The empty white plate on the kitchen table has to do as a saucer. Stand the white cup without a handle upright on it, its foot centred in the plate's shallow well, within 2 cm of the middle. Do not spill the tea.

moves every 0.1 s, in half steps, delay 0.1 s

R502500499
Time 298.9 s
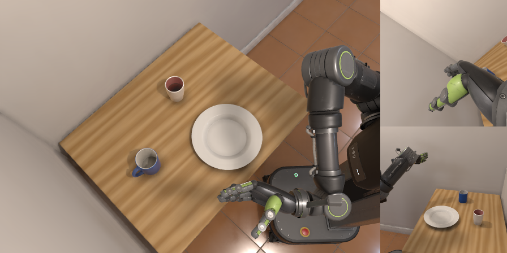C567 R523673269421483441439511578084t516498613i525600610m507602614r489602610l471598591e577652345

R497504514502502496500
R488514534505502492500
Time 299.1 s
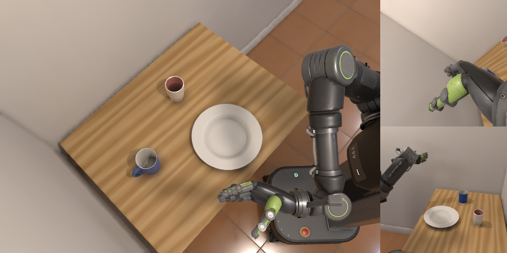C567 R523673270421483441439511578084t516498613i525600610m507602614r489602610l471598591e577652345

R478522562507504486500
R470530583509506480500
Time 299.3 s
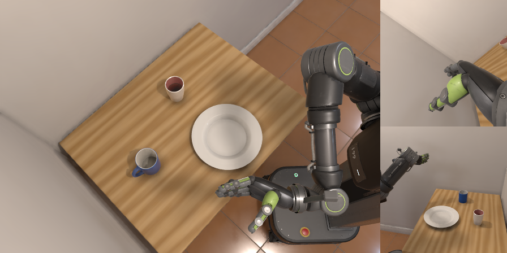C567 R521675274420487441440511579084t516498613i525600610m507602614r489602610l471598591e577652348

R468532594509510477500
R467534597511510476500
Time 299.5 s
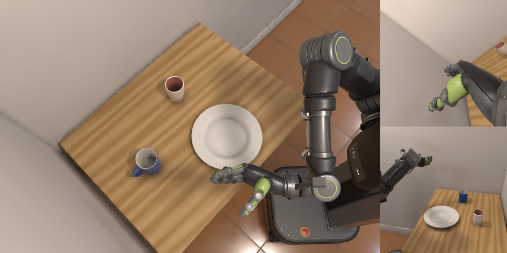C567 R518678283418495443443513581084t516498613i525600610m507602614r489602610l471598591e578653355

R467534597513510475500
R468532599513510475500
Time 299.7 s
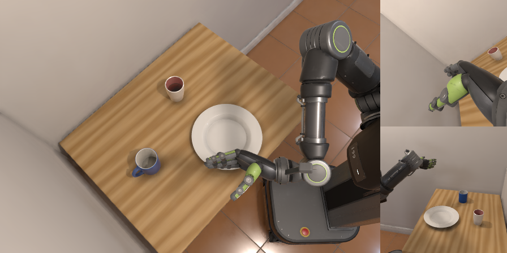C567 R514682293416504446447515583084t516498613i525600610m507602614r489602610l471598591e579654363

R466532600513510475500
R466532600510510475500
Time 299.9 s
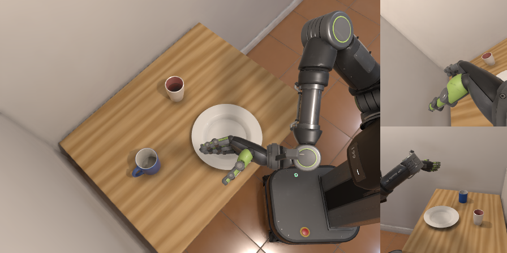C567 R511686303415514449451515586084t516498613i525600610m507602614r489602610l471598591e582655371

R466532600510510475500
R468530599512510474500
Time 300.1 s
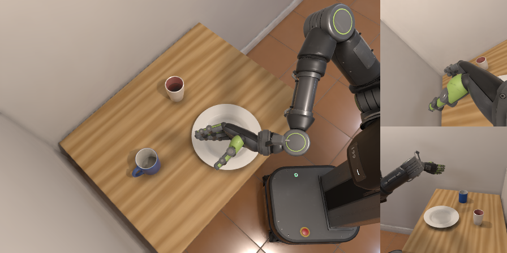C567 R507689314415523452455517588084t516498613i525600610m507602614r489602610l471598591e585657378

R469530600512510474500
R469530600512510474500
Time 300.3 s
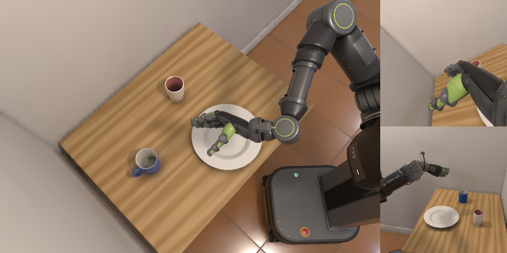C567 R504693324416533456460517590084t516498613i525600610m507602614r489602610l471598591e588659384

R468530599513512475500
R467530597513512475500
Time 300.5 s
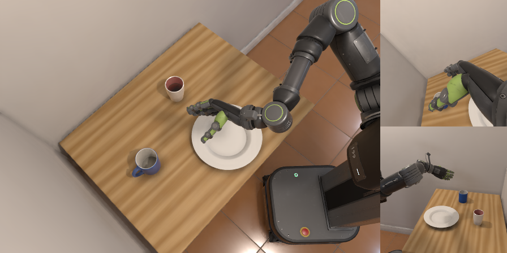C567 R501696335418542460464517592084t516498613i525600610m507602614r489602610l471598591e592661388

R467534597512512474500
R470538598511510472500e505520516
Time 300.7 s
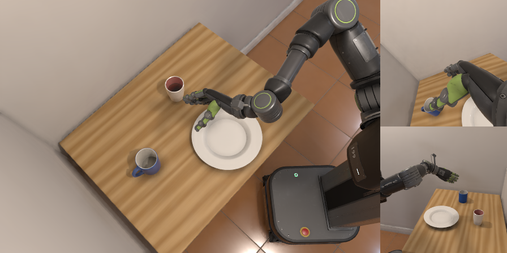C567 R497700345421550466469516594084t516498613i525600610m507602614r489602610l471598591e593663391

R470540598512512474500e499518510
R470544595513512473500e492514503
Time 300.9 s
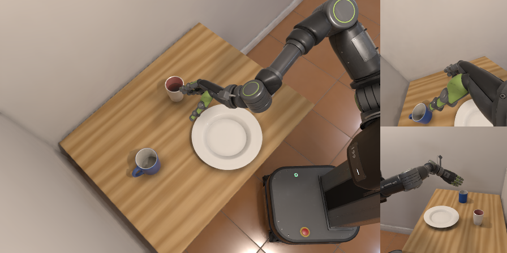C567 R494704355425559470474515595084t516498613i525600610m507602614r489602610l471598591e594665393

R470546590512512474500
R472552589511512472500
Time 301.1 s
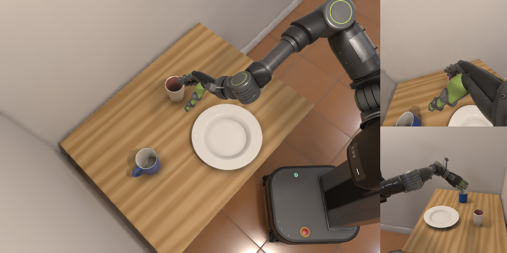C567 R491709365430567476479513597084t516498613i525600610m507602614r489602610l471598591e593666393

R471556588512512474500
R473560584512510474500
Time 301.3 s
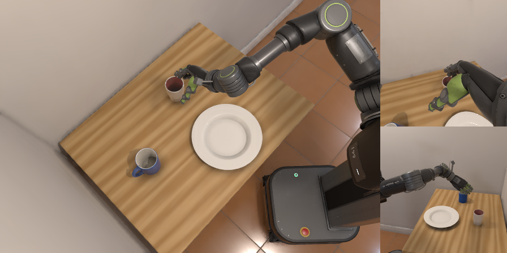C567 R488715375436575481485512598084t516498613i525600610m507602614r489602610l471598591e591667392

R473566581513512473500
R475570576511512472500
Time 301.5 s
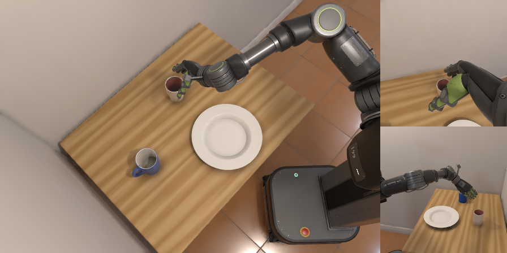C567 R485722384443581486489509599084t516498613i525600610m507602614r489602610l471598591e588669390

R475576566511512472500
R478580559512510474500
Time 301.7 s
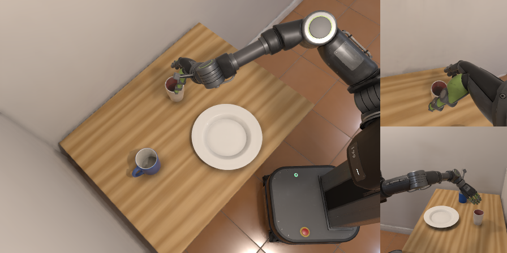C567 R483729392451587491494506600084t516498613i525600610m507602614r489602610l471598591e583671387

R484574546509510477500
R489558531508508483500
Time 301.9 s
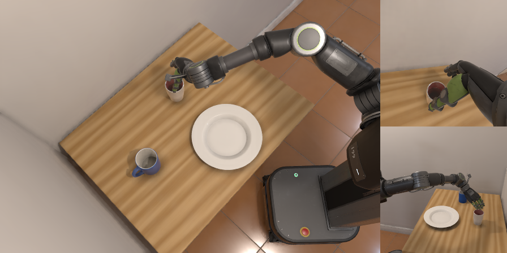C567 R481738398460591496498503600084t516498613i525600610m507602614r489602610l471598591e578675382

R495534515505506490500
R500514504
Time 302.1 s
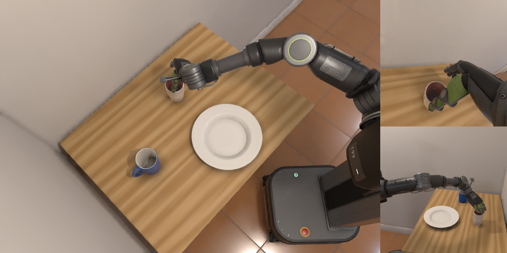C567 R479744401465594499500501600084t516498613i525600610m507602614r489602610l471598591e573680378

hold
hold
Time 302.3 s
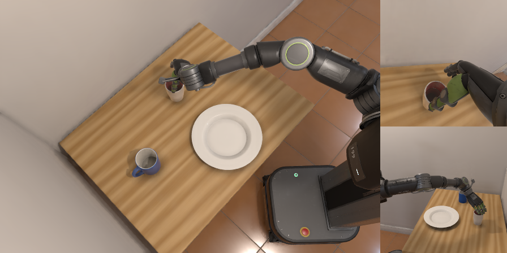C567 R479745401466594500501500600084t516498613i525600610m507602614r489602610l471598591e572682377

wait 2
R501496497
R502494496
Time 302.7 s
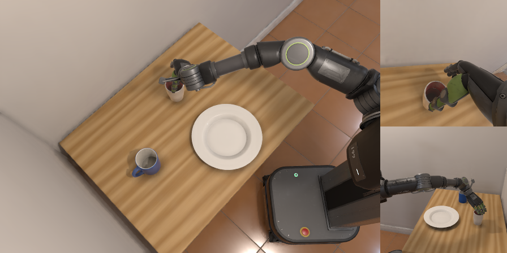C567 R479745401466594500501500600084t516498613i525600610m507602614r489602610l471598591e572682377

hold
hold
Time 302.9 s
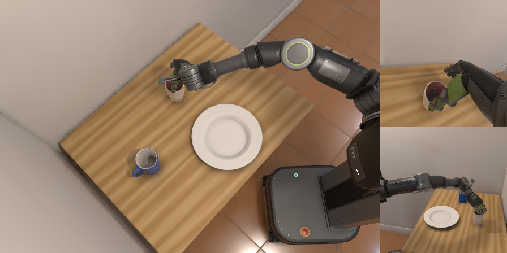C567 R479744401466594500501500600084t516498613i525600610m507602614r489602610l471598591e572682377

hold
R501514497
R499530498
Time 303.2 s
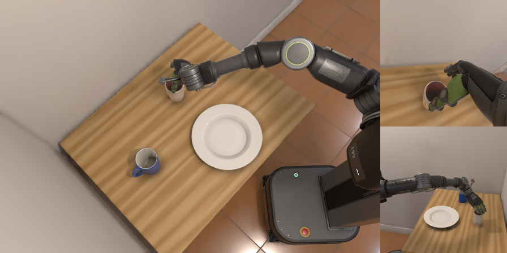C567 R480744401466594500501500600084t516498613i525600610m507602614r489602610l471598591e572682377

R499542498
R499542498
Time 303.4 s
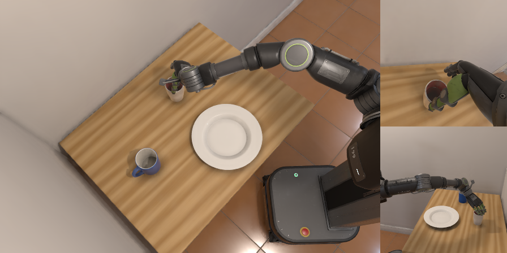C567 R479747401466594500501500600084t516498613i525600610m507602614r489602610l471598591e571683376

R502538499
R503532498
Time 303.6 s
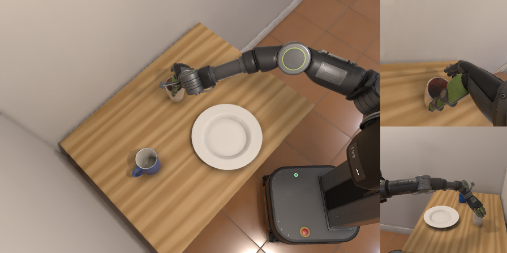C567 R479752401466594500501500600084t516498613i525600610m507602614r489602610l471598591e570686375

R503528498
R502524499
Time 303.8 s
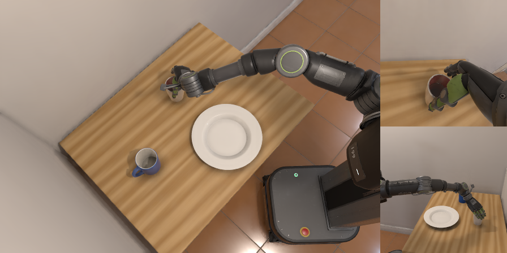C567 R479756401466594500501500600084t516498613i525600610m507602614r489602610l471598591e570688375

R502514499
hold
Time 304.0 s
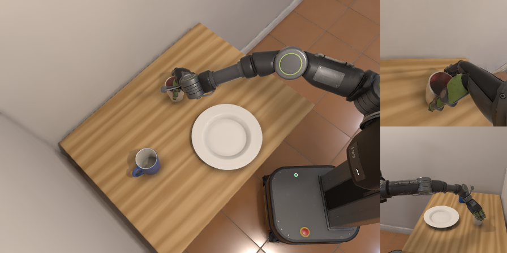C567 R479759401466594500501500600084t516498613i525600610m507602614r489602610l471598591e569689374

hold
Rt500503500i500498501m500497500r500498501l500498501
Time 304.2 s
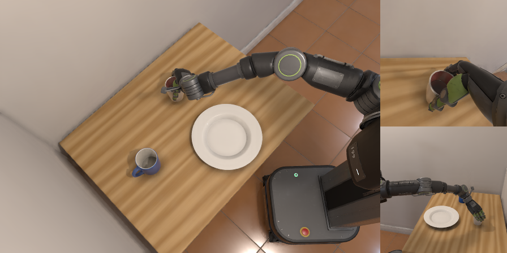C567 R479759401466594500501500600084t516498613i525600610m507602614r489602610l471598591e569690374

Rt500508500i500493502m500492500r500492501l501495503
Rt500512500i500490503m500488500r500489501l501493504
Rt500511500i500491502m500489500r500494500l501494503
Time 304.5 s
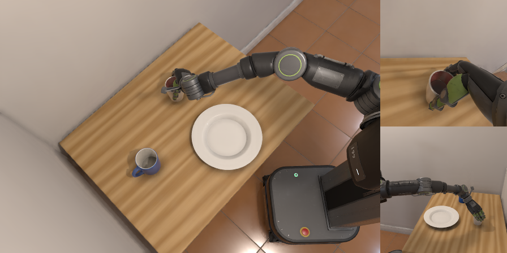C567 R479759401466594500501500600081t516501614i525598611m506599614r489599611l471595592e569690374

Rt500502500i500501499m500502500l500498501
Rt501510501i499498501m500503501
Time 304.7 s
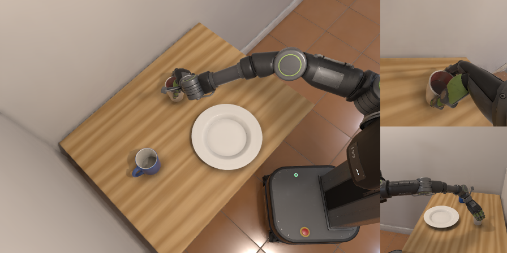C567 R479759401466594500501500600071t516505613i525595611m506591614r489592611l472591594e569690374

Rt501520500i499495501m500501500r500501500
Rt501521500i499492502m500497500
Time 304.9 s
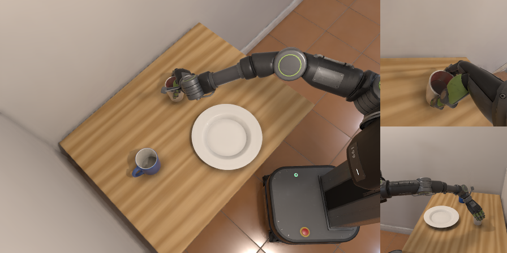C567 R479759401466594500501500600073t516506613i525595611m507594615r489592611l472591594e569690374

R503496501t501519499i500489502m500495500r500499500l500499500
R502484499t502518498i500487502m500496500r500498500
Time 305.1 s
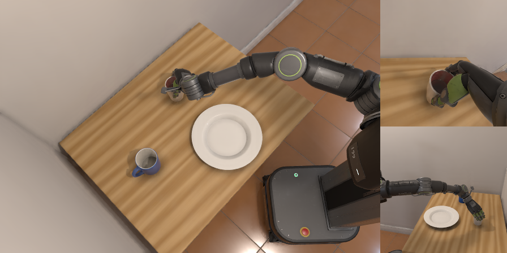C567 R479759401466594500501500600069t516509614i525596611m507592615r489593611l471591594e569690374

R502470499
R501458497t503519498i499489502
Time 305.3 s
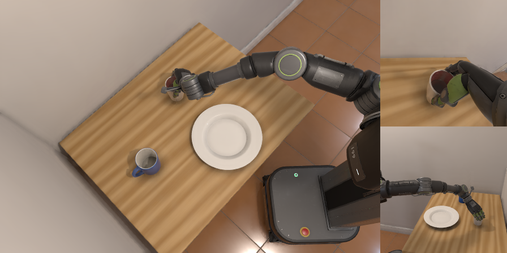C567 R479759401466594500501501600068t515509614i525595611m507591615r489592611l472589595e570689374

R503456498
R503468498
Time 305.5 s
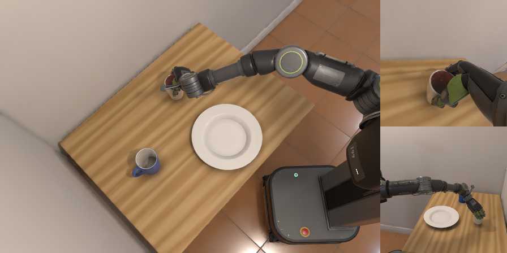C567 R479755401466594500501500600068t515509613i525594611m507591615r489591611l472588596e570687375

hold
hold
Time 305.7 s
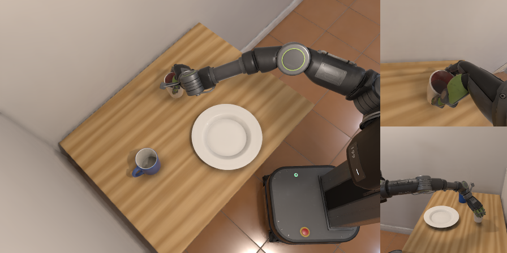C567 R479752401466594500501500600068t515509614i525595611m507591615r489591611l472587596e571685376

hold
R506484491
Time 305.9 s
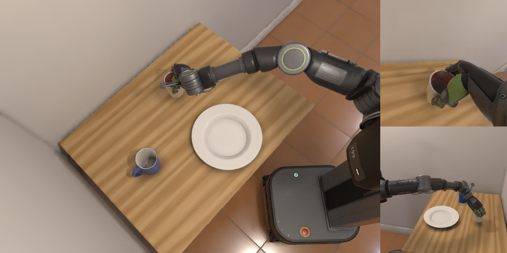C567 R479752401466594500501500600068t515509614i525595611m507591615r489591611l472588596e571685376

R515470483500502500500
R531464471501504502500
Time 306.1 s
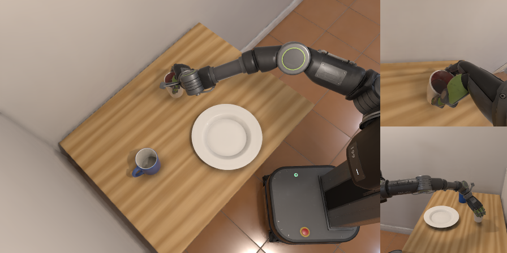C567 R479751401466594500501500600068t515509614i525595611m507591615r489591611l472588595e571685376

R547470455500506500500
R561478440500508500500
